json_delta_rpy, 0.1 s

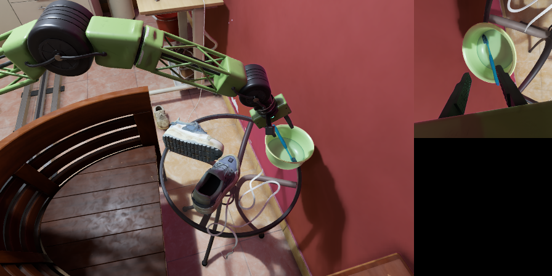R 1273 13 787, 55 2 -84, -83 -11 -54, 52. Base. Camera 984 -539 1470, 4 61 -79, 100 -5 1

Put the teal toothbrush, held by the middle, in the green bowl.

{"arm": {"position": {"x": -1.9, "y": -0.2, "z": 9.6}, "grip": 0.67}}
